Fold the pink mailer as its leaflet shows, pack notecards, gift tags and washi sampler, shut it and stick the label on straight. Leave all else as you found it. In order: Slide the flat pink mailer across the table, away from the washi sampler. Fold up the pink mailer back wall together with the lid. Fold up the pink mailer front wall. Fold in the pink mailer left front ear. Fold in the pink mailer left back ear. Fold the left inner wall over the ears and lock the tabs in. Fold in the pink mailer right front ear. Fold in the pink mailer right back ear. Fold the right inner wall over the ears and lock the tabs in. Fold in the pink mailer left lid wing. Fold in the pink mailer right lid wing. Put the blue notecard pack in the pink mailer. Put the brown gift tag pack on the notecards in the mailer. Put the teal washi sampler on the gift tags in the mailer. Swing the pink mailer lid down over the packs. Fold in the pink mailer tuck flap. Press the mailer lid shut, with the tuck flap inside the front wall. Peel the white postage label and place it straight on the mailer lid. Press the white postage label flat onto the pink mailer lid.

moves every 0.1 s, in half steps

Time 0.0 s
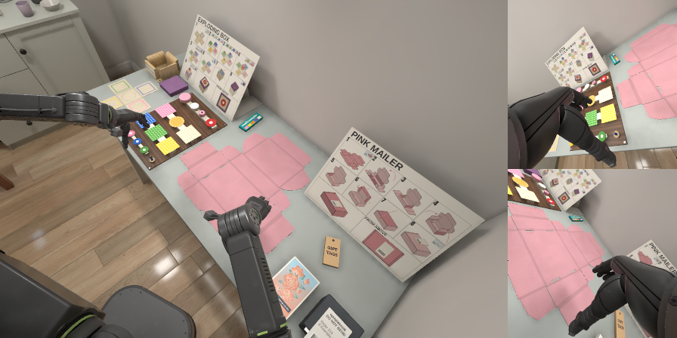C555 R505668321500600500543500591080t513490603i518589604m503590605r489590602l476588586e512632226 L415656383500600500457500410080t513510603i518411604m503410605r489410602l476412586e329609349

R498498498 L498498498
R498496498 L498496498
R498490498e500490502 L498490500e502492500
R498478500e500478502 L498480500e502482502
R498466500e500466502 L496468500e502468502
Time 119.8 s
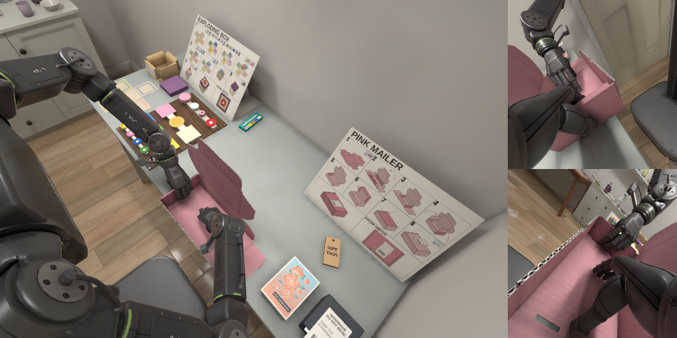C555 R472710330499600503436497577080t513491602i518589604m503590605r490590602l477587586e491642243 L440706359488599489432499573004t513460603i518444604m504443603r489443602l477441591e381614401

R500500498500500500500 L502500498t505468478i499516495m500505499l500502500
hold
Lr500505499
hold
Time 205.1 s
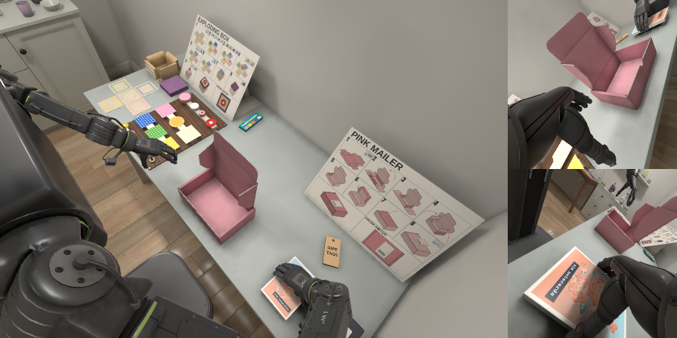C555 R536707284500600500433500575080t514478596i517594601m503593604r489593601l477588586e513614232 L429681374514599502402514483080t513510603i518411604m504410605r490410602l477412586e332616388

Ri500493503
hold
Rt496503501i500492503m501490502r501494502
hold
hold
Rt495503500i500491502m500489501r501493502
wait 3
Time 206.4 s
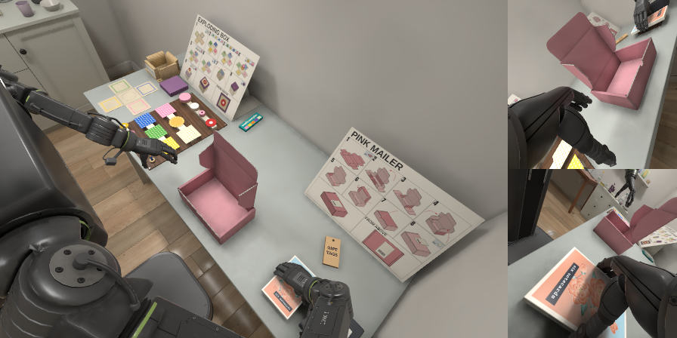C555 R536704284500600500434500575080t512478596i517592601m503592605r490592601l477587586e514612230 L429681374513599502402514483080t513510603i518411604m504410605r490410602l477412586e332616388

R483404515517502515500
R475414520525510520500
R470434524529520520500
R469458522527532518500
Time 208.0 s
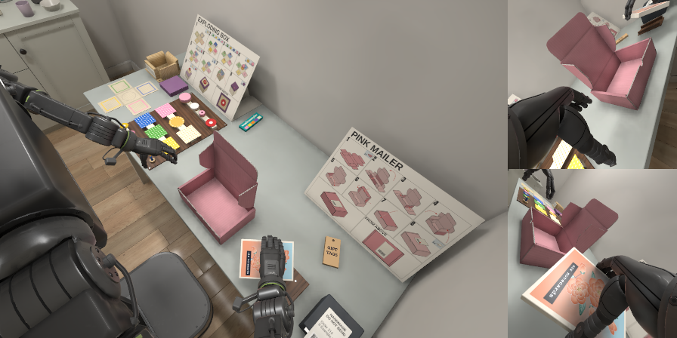C555 R515684299506593537506463593080t514477596i518592602m504591605r490591601l477587586e500605206 L429681374513599502402514483080t513510603i518411604m504410605r490410602l477412586e332616388

R461502514490538503500e362624459
R465502508488542503500e331642475
R468502506486546505500e319644502
R467502510486548505500e330632533
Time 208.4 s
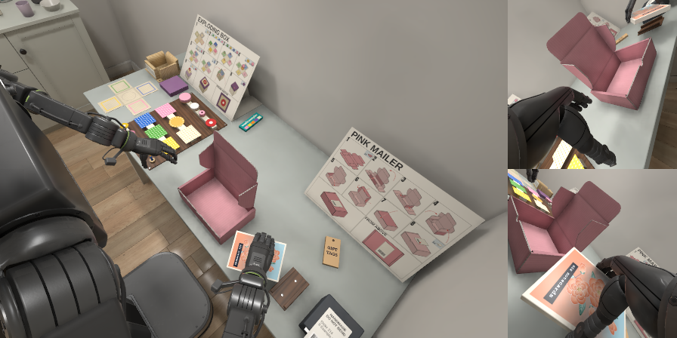C555 R509685301510595529528470591080t514477596i518592602m504591605r490591601l477587586e476626201 L429681374513599502402514483080t513510603i518411604m504410605r490410602l477412586e332617388

R465504518486548507500
R462504526486548507500
R460506532485546509500
R453504541487544511500
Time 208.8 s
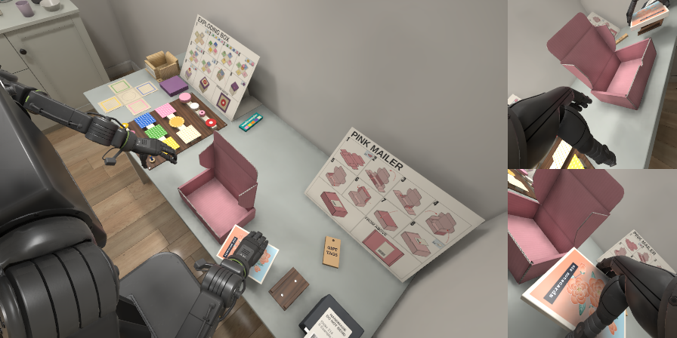C555 R503686304512598517553479582080t514477596i518592602m504591605r490591601l477587586e452644211 L429681374514599502402514483080t513510603i518411604m504410605r490410602l477412586e332617388

R440504556491542509500
R429502576494536508500e407548608
R418502591498526502500e440534592
R413498601500518500500e477526573
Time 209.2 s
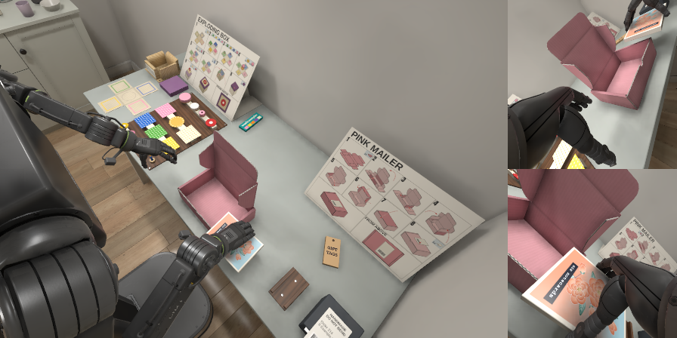C555 R492687314510599510570486570080t514477596i518592602m504591605r490591601l477587586e436653228 L429681374514599502402514483080t513510603i518411604m504410605r490410602l477412586e332616388

R411498605502510498500e502524564
R417498605502506498500e522524566
R427502604e542526569
R445506601500502502500e539524581
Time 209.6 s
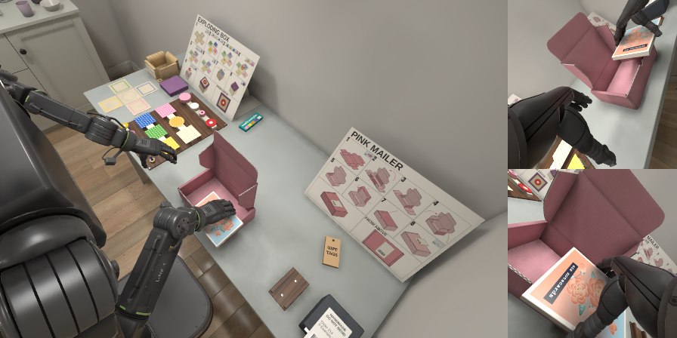C555 R477687332512599509574485566080t514477596i518592602m504591605r490591601l477587586e437657239 L429681374514599502402514483080t513510603i518411604m504410605r490410602l477412586e332616388

R472512596498500504500
R499520586495500508500
R518536569491498513500t495503501m500490501r501493502
R525552550489498515500
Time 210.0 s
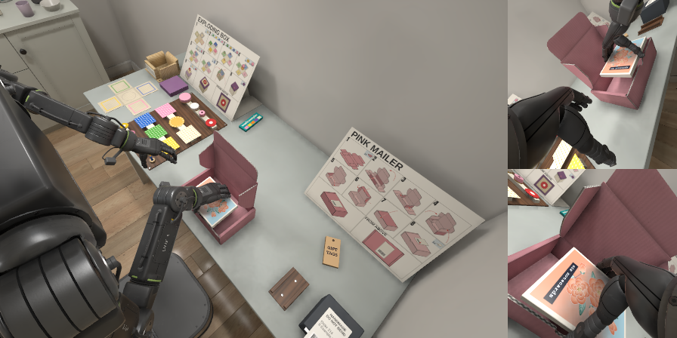C555 R474691347509599506574489566080t514477596i518592602m504591605r490591601l477587586e441660254 L429681374514599502402514483080t513510603i518411604m504410605r490410602l477412586e332617388

R522566527489498517500
R515572511491500513500e526502526
R508572501e532500508
R502562496498500504500e534500500
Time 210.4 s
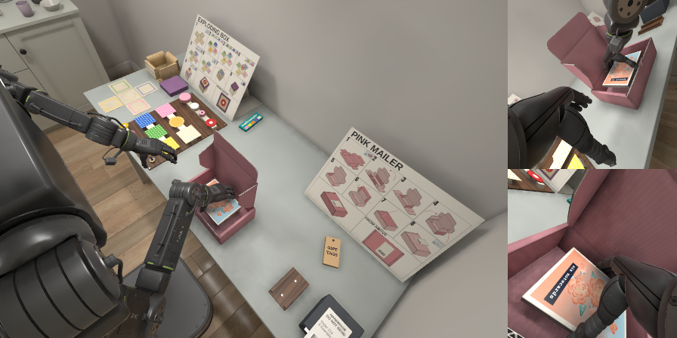C555 R477703351501600500575499567080t513477596i518592602m504591605r490592601l477587586e446660260 L429681374514599502402514483080t513510603i518411604m504410605r490410602l477412586e332617388

R500538496e524500498
hold
Rt498503501i500492502r501492502
hold
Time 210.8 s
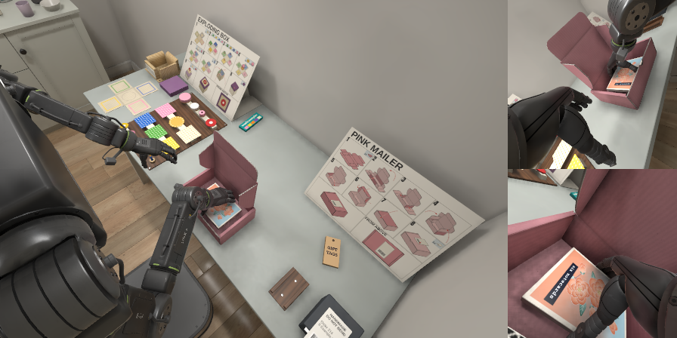C555 R477708351500600500575500567080t513477596i518592602m504591605r490592601l477587586e449660260 L429681374514599502402514483080t513510603i518411604m504410605r490410602l477412586e332617388

hold
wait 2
R502500496
hold
hold
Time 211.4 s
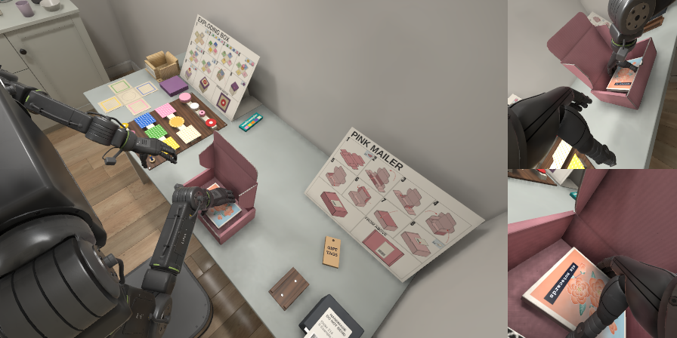C555 R477708351500600500574500567080t514477596i518592601m504591605r490592601l477587586e449660260 L429681374514599502402514483080t513510603i518411604m504410605r490410602l477412586e332617388

R500498496
hold
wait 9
R500504498e510500499
R500508498e516500499
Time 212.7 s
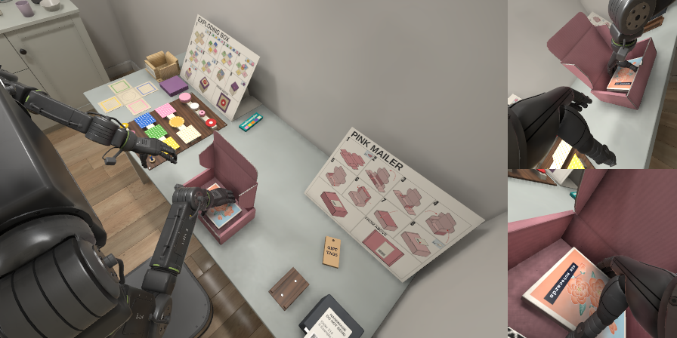C555 R477708351500600500574500567080t514477596i518592601m504591605r490592601l477587586e449660260 L429681374514599502402514483080t513510603i518411604m504410605r490410602l477412586e332617388

R500512496e522500497
R500510496e520498499
R500510496
R500510496
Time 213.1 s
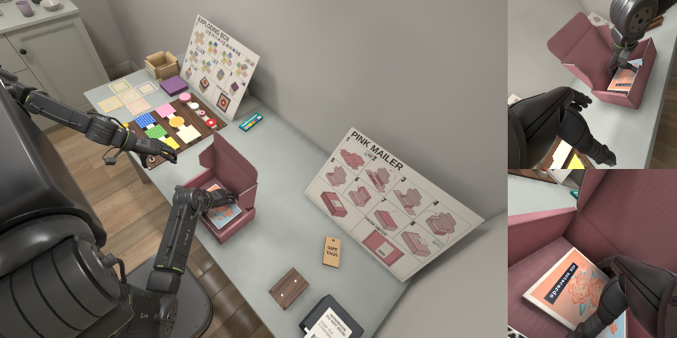C555 R477710351501600500575499567080t514477596i518592601m504591605r490592601l477587586e452660259 L429681374514599502402514483080t513510603i518411604m504410605r490410602l477412586e332616388

R500498498
hold
hold
R500498498
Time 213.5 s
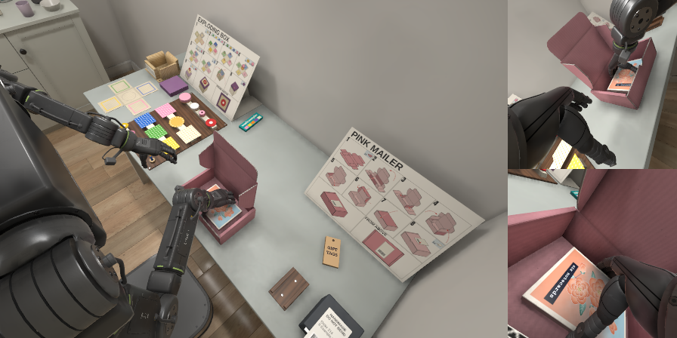C555 R477710351500600500574500567080t514477596i518592601m504591605r490592601l477587586e453660259 L429681374514599502402514483080t513510603i518411604m504410605r490410602l477412586e332617388

hold
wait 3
Rt499503501i499494502m500492501r500494502
Rt500501501i500498501m500497501r500498501
Rt500499500i500501500m500501500r500501500l500501500
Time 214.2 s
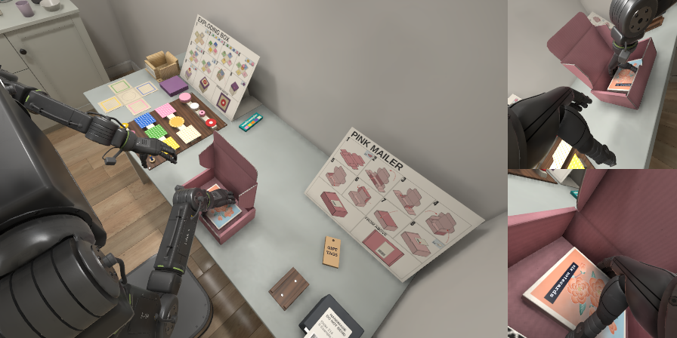C555 R477709351500600500575500567080t515478596i518593601m504592605r490592601l477587586e453660259 L429681374514599502402514483080t513510603i518411604m504410605r490410602l477412586e332616388

Rt499498499i500501499m500501499r500501499l500502499
Rt498497498i500501499m500501499r500501499l500503498
Rm500501499l500502499
Rt500499499
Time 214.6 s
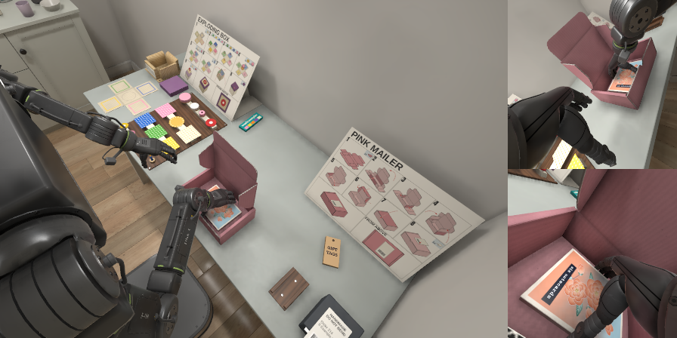C555 R477709351500600500575500567080t513474594i518594600m504594604r490594600l477589585e453660259 L429681374514599502402514483080t513510603i518411604m504410605r490410602l477412586e332616388

Rt500502501i500502499m500504497r500505497l500503498
Rt499504502i500504498m500507495r500508495l500508494
Rt499503502i500504498
Ri500504498l499506495
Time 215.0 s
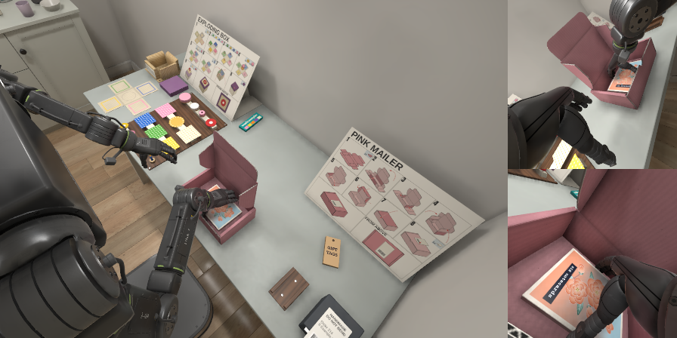C555 R477709351500600500575500567080t513478596i518598598m504600599r490601596l477596580e453660259 L429681374514599502402514483080t513510603i518411604m504410605r490410602l477412586e332616388

Rr500501499
Rm499502499
hold
Rl500501499
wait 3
R500472498t500504503i500497503m500496503r500496503l500496503
R500444496t500510506i500491506m500490506r500490506l500491507
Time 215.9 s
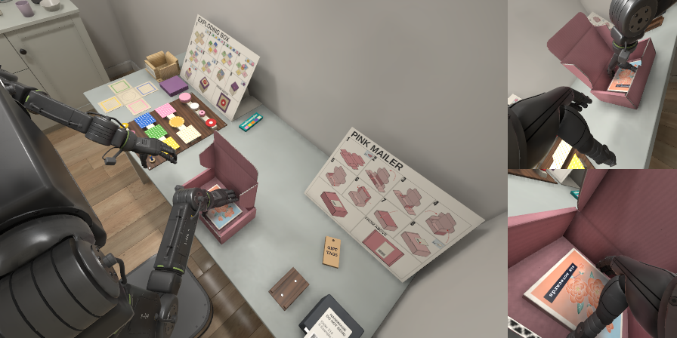C555 R477709351500600500575500567080t513478597i518600598m503601599r490601596l477596579e453660259 L429681374514599502402514483080t513510603i518411604m504410605r490410602l477412586e332616388

R501408488506500494500t500512507i500488507m500488507r500488506l500490507
R500392474511500487500i500486505m500487504r500487504l500492505
R496400440515500481500t500507503i500493503m500495502r500496502
R494424407515500481500m500495500r500496501l500499501
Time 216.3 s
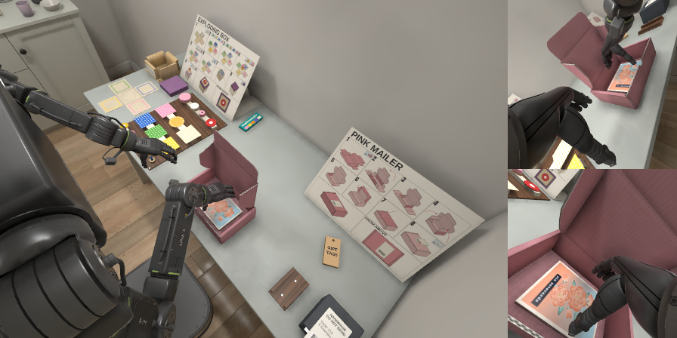C555 R478693347506600505574492567080t513490603i518586605m503587605r490587602l477585587e452660254 L429681374514599502402514483080t513510603i518411604m504410605r490410602l477412586e332616388

R508452382513500485500t500503501i500499500r500497500
R528472376509500491500t500502501e521468365
R554486379504496494500t500505501l500499501e546456371
R573494386500492498500t500502500e568444376
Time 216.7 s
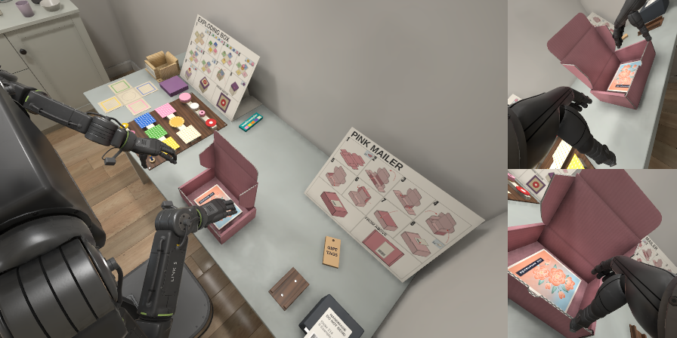C555 R481686328512599512573483566078t513494605i518584605m503585605r490584602l477585587e454655232 L429681374514599502402514483080t513510603i518411604m504410605r490410602l477412586e332616388

R585496391500490498500e578430383
R591498394500492500500
R598496406498502502500
R607498421498516504500
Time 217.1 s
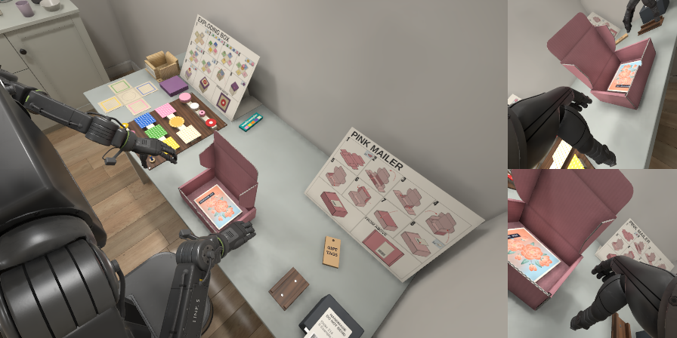C555 R497686311512599512570483569077t513495604i518584605m503585605r490584602l477584588e467643214 L429681374514599502402514483080t513510603i518411604m504410605r490410602l477412586e332616388

R612498447496530506500
R612498467495540508500
R611498483495546508500
R611498493495548508500
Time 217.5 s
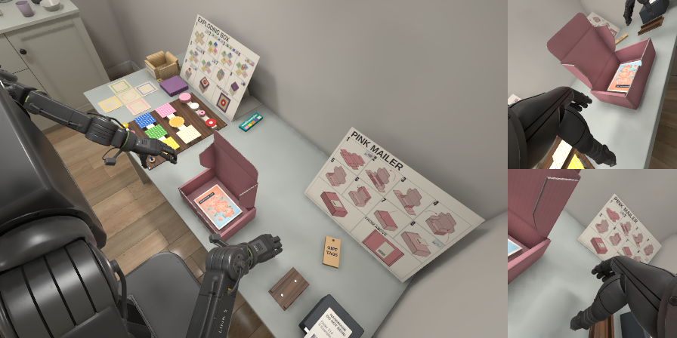C555 R516686304509599508583488554077t513495604i518584605m503585605r490584602l477584588e473641214 L429681374514599502402514483080t513510603i518411604m504410605r490410602l477412586e332616388

R614498497495548508500
R620498502495546508500e545526573
R628500506497546508500e553520584
R632502510495546508500
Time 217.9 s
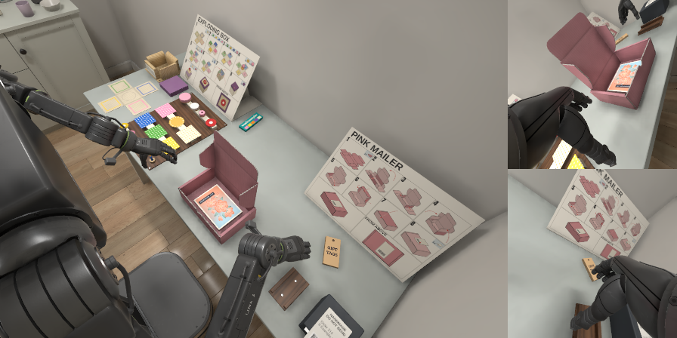C555 R536686304506600504595494530077t513495604i518585605m503585605r490584602l477584588e480645226 L429681374514599502402514483080t513510603i518411604m504410605r490410602l477412586e332617388

R633506517495546508500
R633510523495542508500
R630514528498536506500
R626522532498526504500
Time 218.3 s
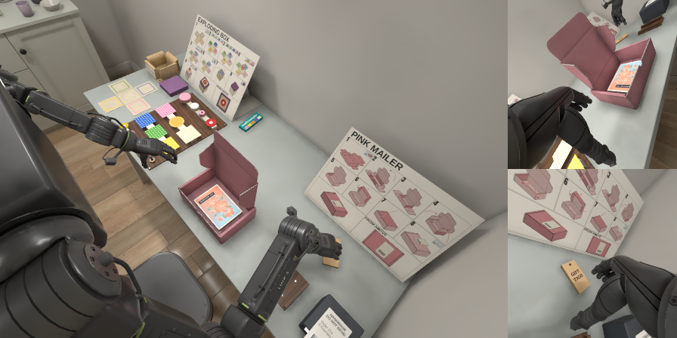C555 R558688307500600500600499506077t513495604i518585605m503585605r490584602l477584588e489646244 L429681374514599502402514483080t513510603i518411604m504410605r490410602l477412586e332616388

R612548531498516502500
R590570528
R555562520
R525536512500500496500
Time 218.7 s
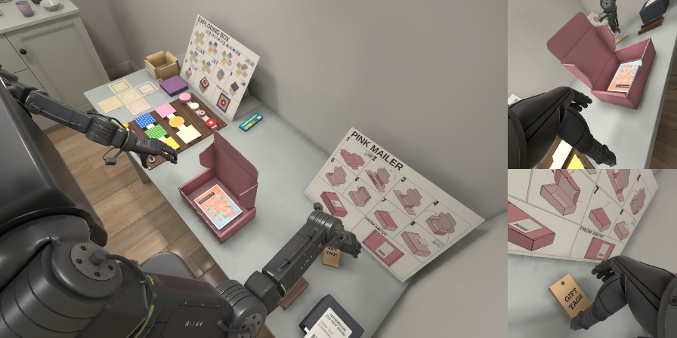C555 R575697312498600500600502498077t513495604i518585605m503585605r490584602l477584588e497642261 L429681374513599502402514483080t513510603i518411604m504410605r490410602l477412586e332616388

hold
hold
hold
hold
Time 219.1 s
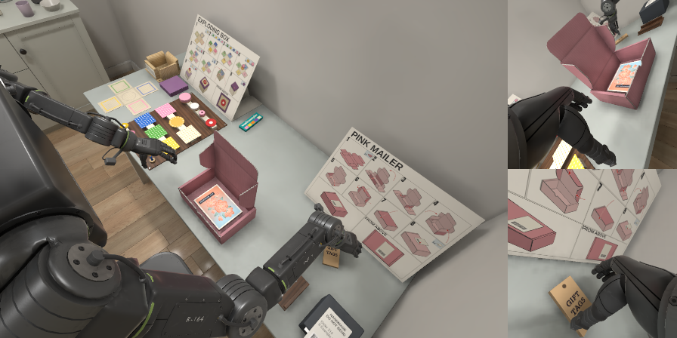C555 R576699313500600500600500499077t513495604i518585605m503585605r490584602l477584588e497642262 L429681374514599502402514483080t513510603i518411604m504410605r490410602l477412586e331616388

hold
hold
R496498500
hold
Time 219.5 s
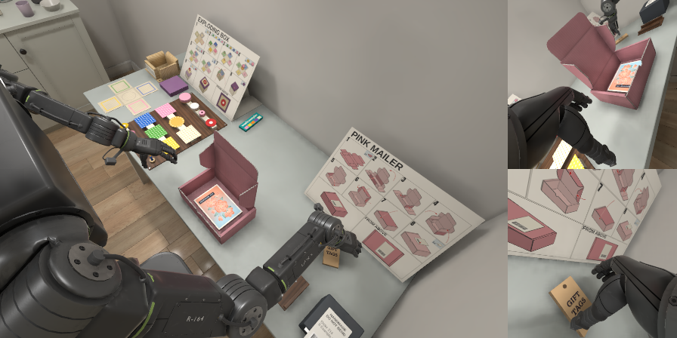C555 R576699313500600500600500499077t513495604i518585605m503585605r490584602l477584588e497642262 L429681374514599502402514483080t513510603i518411604m504410605r490410602l477412586e332616388

hold
hold
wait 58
R494520498
R490542497500498500500
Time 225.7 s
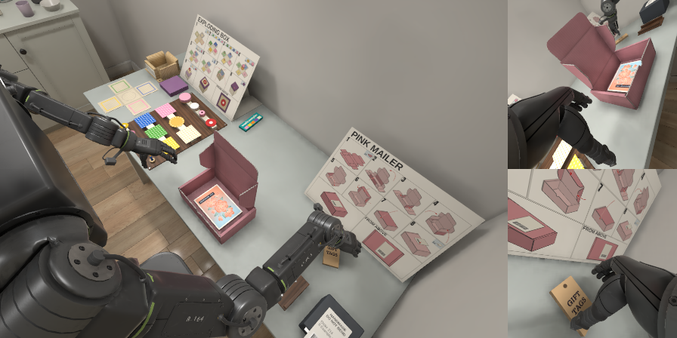C555 R576699313500600500600500499077t513495604i518585605m503585605r490584602l477584588e497642262 L429681374514599502402514483080t513510603i518411604m504410605r490410602l477412586e332616388

R488558497
R492556497
R496538500
hold
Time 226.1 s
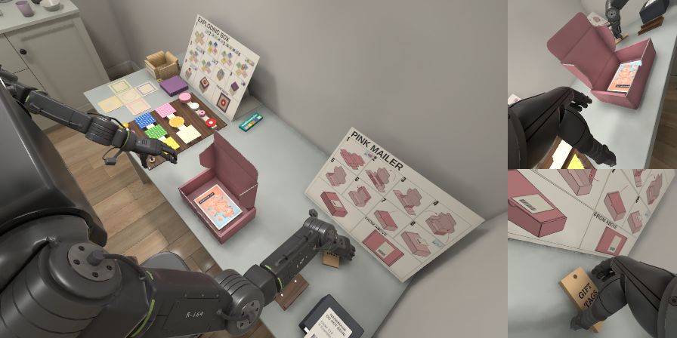C555 R574709313500600500600500500077t513495604i518585605m503585605r490584602l477584588e496643265 L429681374514599502402514483080t513510603i518411604m504410605r490410602l477412586e332616388

hold
hold
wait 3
Rt500506500i500494500m500495500r500494500l500498501
hold
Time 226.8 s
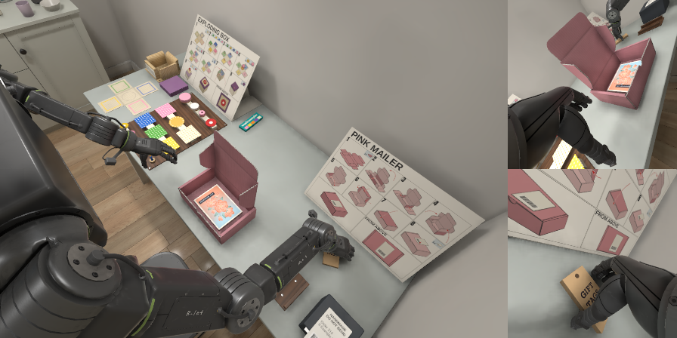C555 R574709313500600500600500500072t513497604i518581605m503582605r490581602l477584588e496643266 L429681374514599502402514483080t513510603i518411604m504410605r490410602l477412586e332616388

Rt500506500i500494500m500495500r500494500
Rt500506500i500494500m500495500r500494500l500498501
Rt500506500i500494500m500495500r500494500
Rt500506500i500494500m500495500r500494500l500498501
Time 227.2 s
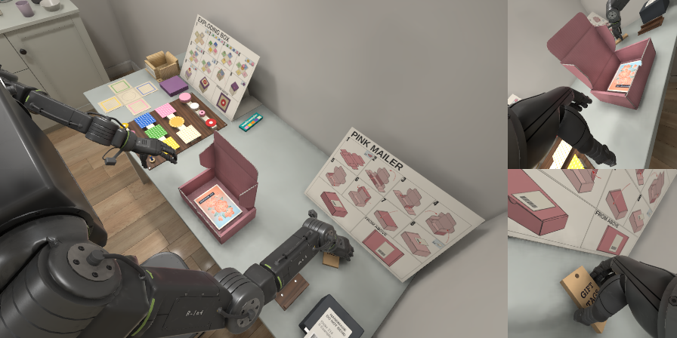C555 R574709313500600500600500500058t513505604i518574605m503576605r490574602l477581589e496643266 L429681374514599502402514483080t513510603i518411604m504410605r490410602l477412586e332616388

Rt500506500i500494500m500495500r500494500l500497501
Rt500505500i500494500m500495500r500495500l500497501
Rt500505500i500495500m500495500r500495500l500497501
Rt500499500i499500500m500495500r500495500l500495502
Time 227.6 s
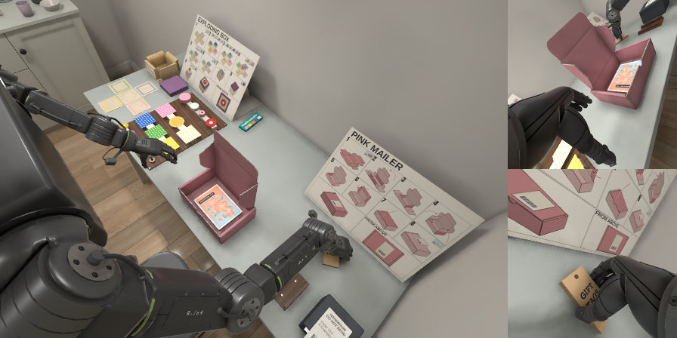C555 R574709313500600500600500500050t512508604i518570605m503570605r490568602l477578590e496643266 L429681374514599502402514483080t513510603i518411604m504410605r490410602l477412586e332616388

Rm500495500r500495500l500491501
Rm500495500r500495500l500492501
Rm500495500r500496500
Rt500501500m500501500r500498500l499496500
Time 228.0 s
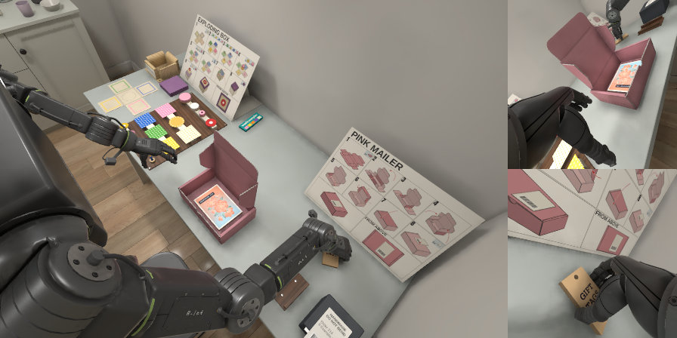C555 R574709313500600500600500500050t513505604i517571605m503566605r490562602l477569592e496643266 L429681374514599502402514483080t513510603i518411604m504410605r490410602l477412586e332616388

Rt500509500i500496500m500500499r500501500l500496500
Rt501517499i500492500m500499500
Rt501520498i500490499m500495499r500499500l500498500
Rr500497500
Rt501518498i500488499m500492499l500498500
Rr500496499
hold
Rt500519497
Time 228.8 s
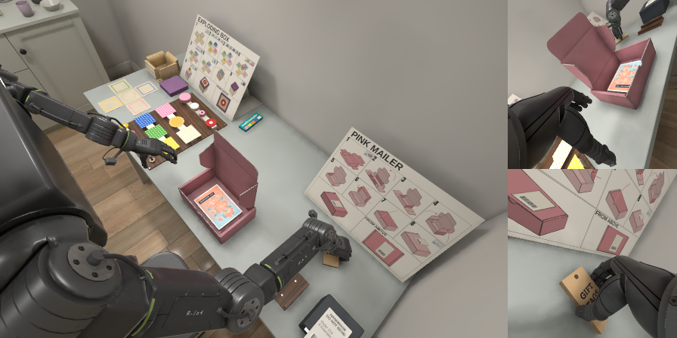C555 R574709313500600500600500500045t513509605i517569605m503566605r490562602l477564592e496643266 L429681374514599502402514483080t513510603i518411604m504410605r490410602l477412586e332616388

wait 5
R498476498
R494450496
R477422490e494508443
R451410481
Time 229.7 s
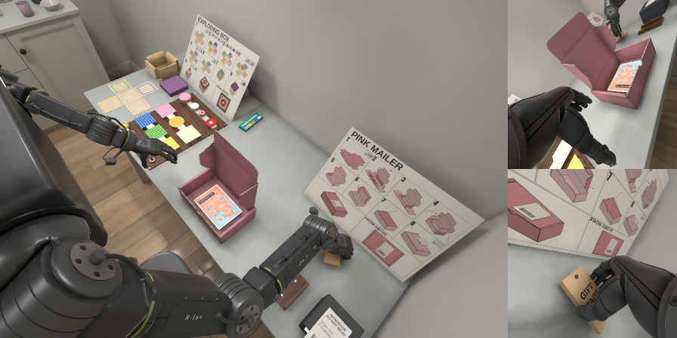C555 R574703312500600500600500500045t513509605i517569605m503566605r490562602l477564592e495643262 L429681374514599502402514483080t513510603i518411604m504410605r490410602l477412586e332616388

R418416473502494500500
R394432469502488498500
R378450468502478496500
R372462470502470494500
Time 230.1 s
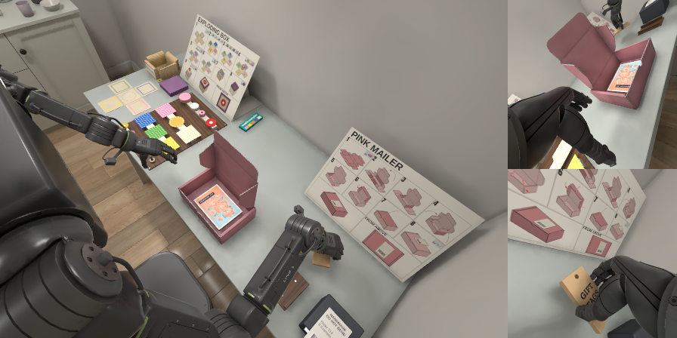C555 R558690308502600501600498505045t513509605i517569605m503566605r490562602l477564592e489647245 L429681374514599502402514483080t513510603i518411604m504410605r490410602l477412586e332616388

R367470473502462494500
R367478479502456494500
R368486490502454494500e456478405
R372492498502454494500
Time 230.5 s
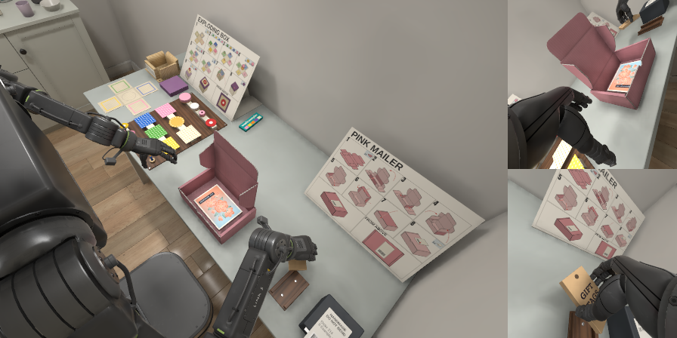C555 R537686304507600503596493528045t513509605i517569605m503566605r490562601l477564592e479646227 L429681374514599502402514483080t513510603i518411604m504410605r490410602l477412586e332616388

R379498504502452496500
R389502509502452496500
R395504515502452496500
R396504523502454496500
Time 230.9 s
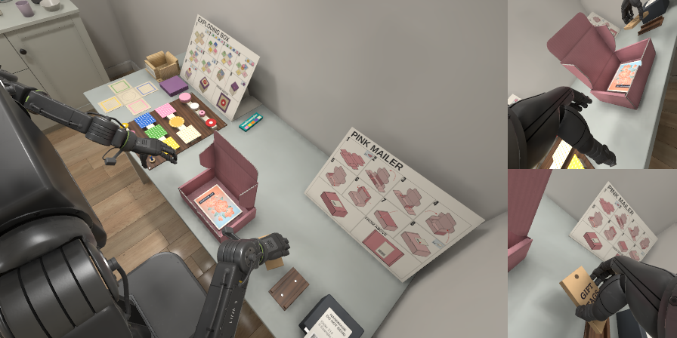C555 R518686305509599506584489552045t513509605i517569605m503566605r490562601l477564592e475642217 L429681374514599502402514483080t513510603i518411604m504410605r490410602l477412586e332616388

R391504537502456496500
R388504553504462496500
R393504573504476496500
R402502588504492496500e445562573
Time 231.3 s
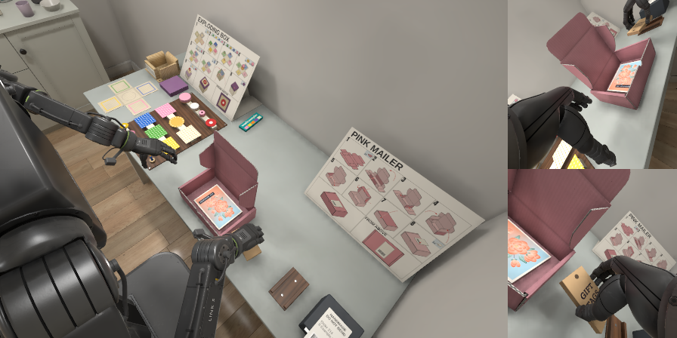C555 R500687313510599510571486569045t513509605i517569605m503566605r490562601l477564592e470645218 L429681374514599502402514483080t513510603i518411604m504410605r490410602l477412586e332616388

R409500600502504498500e436568598
R413500605502510498500e431564610
R423502605502508500500e439552614
R433506606500506502500e451540613
